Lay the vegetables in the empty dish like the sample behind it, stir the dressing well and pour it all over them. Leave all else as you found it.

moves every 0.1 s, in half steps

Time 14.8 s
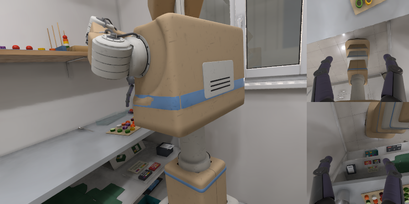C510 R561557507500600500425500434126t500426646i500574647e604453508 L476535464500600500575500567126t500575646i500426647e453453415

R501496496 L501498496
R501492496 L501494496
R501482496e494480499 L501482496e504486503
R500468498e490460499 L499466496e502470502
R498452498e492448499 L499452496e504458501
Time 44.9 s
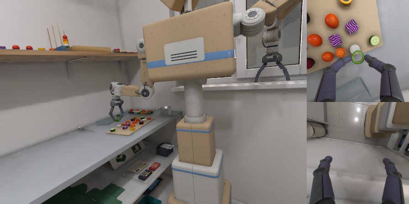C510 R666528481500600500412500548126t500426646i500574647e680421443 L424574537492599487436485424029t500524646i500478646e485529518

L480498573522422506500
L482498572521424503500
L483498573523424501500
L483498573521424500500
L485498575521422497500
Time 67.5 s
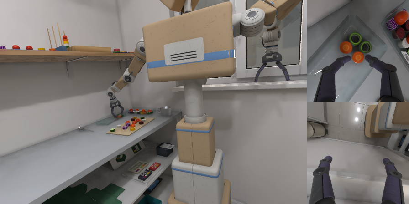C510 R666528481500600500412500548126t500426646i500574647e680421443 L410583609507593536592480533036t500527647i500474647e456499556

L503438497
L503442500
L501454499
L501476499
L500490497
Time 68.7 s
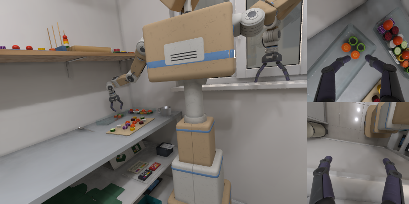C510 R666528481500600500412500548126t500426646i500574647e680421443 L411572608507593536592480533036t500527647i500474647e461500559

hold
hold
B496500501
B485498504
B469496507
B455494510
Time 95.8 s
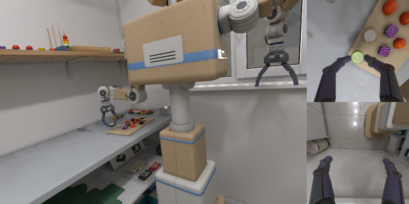C510 R643528442500600500419500558126t500426646i500574647e652421403 L417577521503599516599495511030t500523647i500476647e473530486

L478464606502492494500
L473486627502490494500
L472498641502490494500
L469500644503490495500
L472498641503490495500
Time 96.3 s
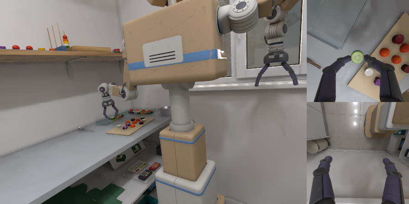C510 R643528442500600500419500558126t500426646i500574647e652421403 L411574554507598517598490519030t500523647i500476647e458527505

L471496638503488495500
L472496641503488495500
L471496638503490495500
L479496609504492498500
L485494579504494498500
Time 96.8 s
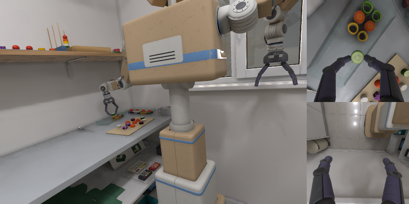C510 R643528442500600500419500558126t500426646i500574647e652421402 L404575587510598518595485527030t500523647i500476647e449510535

L493496546503496499500
L498496518
hold
L500496500
hold
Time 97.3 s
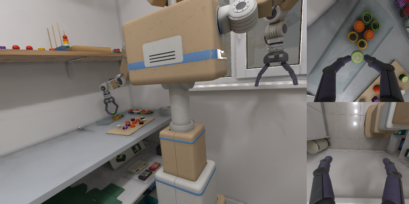C510 R643528442500600500419500558126t500426646i500574647e652421402 L403574591510598519595485528030t500523647i500476647e447504540

hold
L501508496
L502522494
L500538493
L500548493
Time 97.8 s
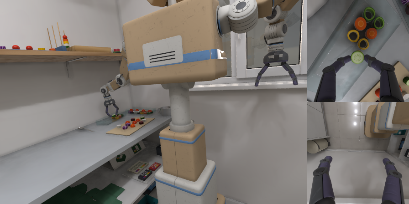C510 R643528442500600500419500558126t500426646i500574647e652421402 L403581590510598519595485528030t500523647i500476647e446504540

L501544496
L501532498
L499512497502500501500
L499502497
hold
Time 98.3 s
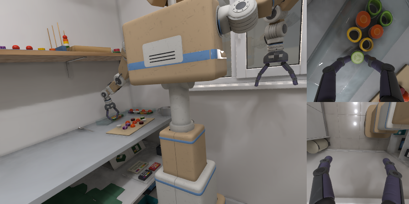C510 R643528442500600500419500558126t500426646i500574647e652421402 L403587590510598519595485528030t500523647i500476647e444502540

L501496498
Lt500496499i500506499
Lt500499500i500502500
Lt500501500i500499500
Lt500503500i500497500
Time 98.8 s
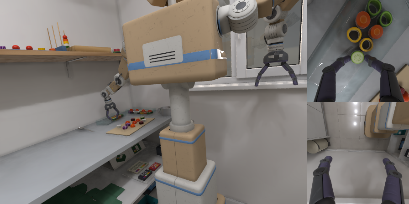C510 R643528442500600500419500558126t500426646i500574647e652421402 L403587590510598520595485528033t500524647i500475647e444502540

Lt500504500i500496500
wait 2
Li500498500
Li500498500
L499492497
L501486496i500498500
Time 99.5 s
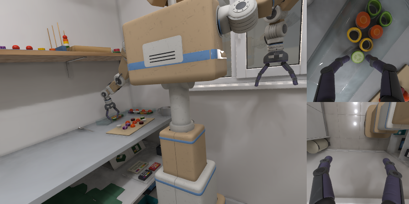C510 R643528442500600500419500558126t500426646i500574647e652421402 L403586590510598520595485528040t500528647i500471647e444502540

L501470496i500501500
L503450495500502500500t500500499
L523434491498512503500i500502500
L549432485497526508500
L585458478499546512500
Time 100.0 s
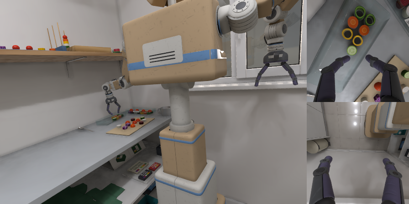C510 R643528442500600500419500558126t500426646i500574647e652421402 L409573589508598518598489516038t500528646i500473647e451509537

L615482470497562515500
L629498464494570515500
L631502464494572515500
L630504463493572514500
L627504463492570512500
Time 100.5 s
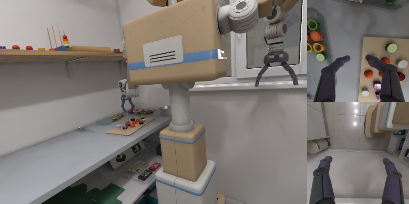C510 R643528442500600500419500558126t500426646i500574647e652421402 L442573580501599510590503457038t500528646i500473647e462524517

L625504462492570512500
L620502466490570510500
L595502471493556507500
L562502480495536504500
L532500488497520501500
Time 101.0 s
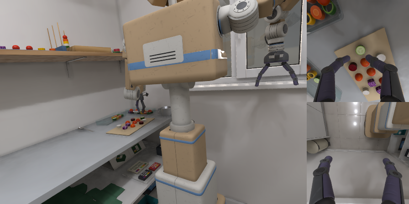C510 R643528442500600500419500558126t500426646i500574647e652421402 L466574574497600505560506421038t500528646i500473647e462527507

L513498495
L502498497498504499500
hold
L498498499500500500500
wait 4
L496500499
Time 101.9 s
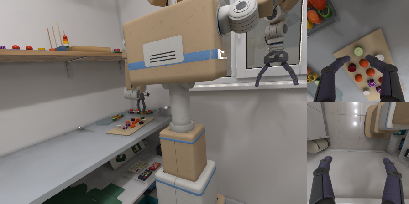C510 R643528442500600500419500558126t500426646i500574647e652421402 L467574573497600504558505419038t500528646i500473647e462527507

hold
hold
hold
L497510501t500503500i500497500
L497524501
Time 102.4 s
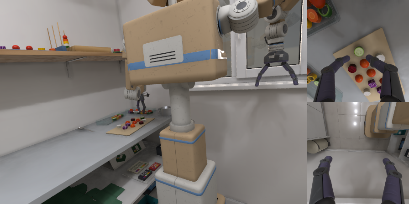C510 R643528442500600500419500558126t500426646i500574647e652421402 L467576574497600504558505419041t500529646i500472647e463527507

L498540499t500503500
L497550498
L497546498
L497532498
L498514499
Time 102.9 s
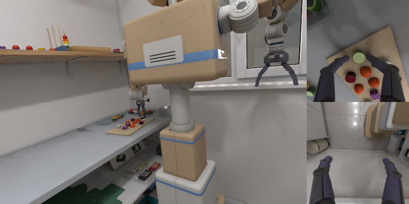C510 R643528442500600500419500558126t500426646i500574647e652421402 L466586574497600504558505419045t500531646i500470647e470528506

hold
hold
hold
Lt500495500i500505500
hold
Lt500495500i500505500
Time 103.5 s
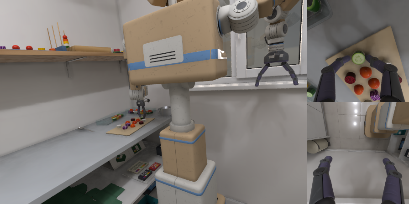C510 R643528442500600500419500558126t500426646i500574647e652421402 L467587574497600504558505419036t500527646i500474647e470528506

Lt500495500i500505500
Lt500495500i500505500
Lt500498500i500502500
Lt500497499i500506498
Lt500496498i500508497
L498484499t500495499i500508498
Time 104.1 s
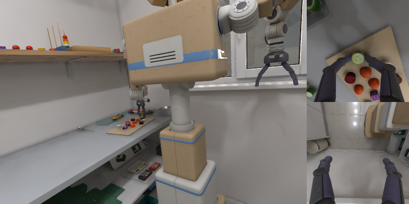C510 R643528442500600500419500558126t500426646i500574647e652421402 L466587574497600504558505419030t500524646i500477646e470528506

L498460499
L478442504502502501500
L444438515502506501500
L408454524504512501500
L383476533506514502500
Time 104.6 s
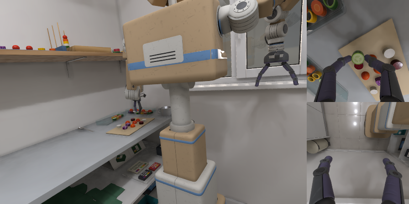C510 R643528442500600500419500558126t500426646i500574647e652421402 L456575577496600506555507417030t500524646i500477647e463527509

L367494535507516505500
L363498537508516506500
L363498537508516506500
L360498538508518506500
L363500537508518506500
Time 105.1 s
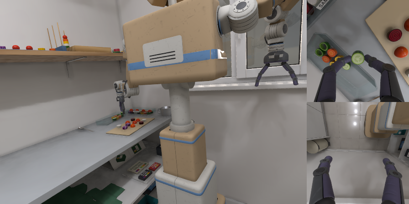C510 R643528442500600500419500558126t500426646i500574647e652421402 L421574587495599513542514410030t500524646i500477647e459521522

L364498535508516506500
L381496532508514506500
L408496524507512505500
L444496515505508503500
L472496505
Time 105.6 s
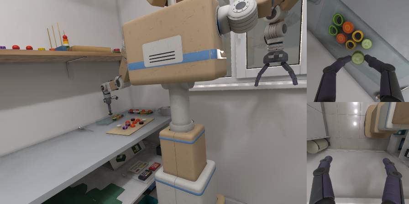C510 R643527442500600500419500558126t500426646i500574647e652421402 L395574594495598519531520407030t500524646i500477647e445508535

hold
L499498497
hold
hold
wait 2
L501496498
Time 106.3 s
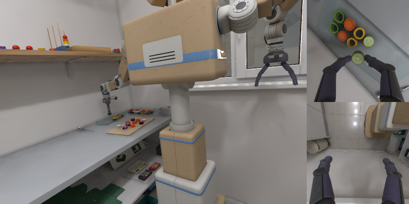C510 R643528442500600500419500558126t500426646i500574647e652421402 L394575595494598519530520407030t500524646i500477647e444507535

L502494497
L502494497
hold
hold
L502508497
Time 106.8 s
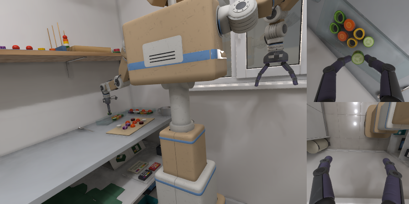C510 R643528442500600500419500558126t500426646i500574647e652421402 L394574594494598520530520407030t500524646i500477647e444507535

L502522497
L502538497
L501548498
L499544497
L501530496
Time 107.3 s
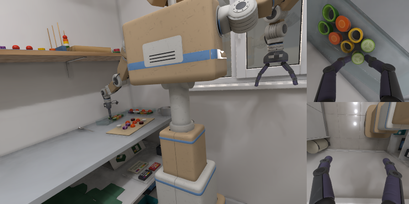C510 R643528442500600500419500558126t500426646i500574647e652421402 L394585594494598519530520407030t500524646i500477647e441504536

L501512496
L502502497
hold
hold
Li500505499
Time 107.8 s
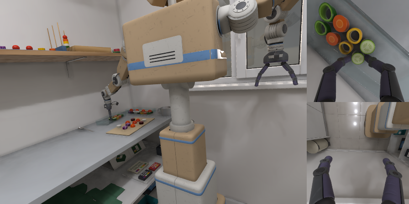C510 R643528442500600500419500558126t500426646i500574647e652421402 L395587594494598519530520407030t500524646i500477647e441503537

Lt500499500i500502500
Lt500501500i500499500
L499496497t500504500i500497500
Lt500504500i500497500
hold
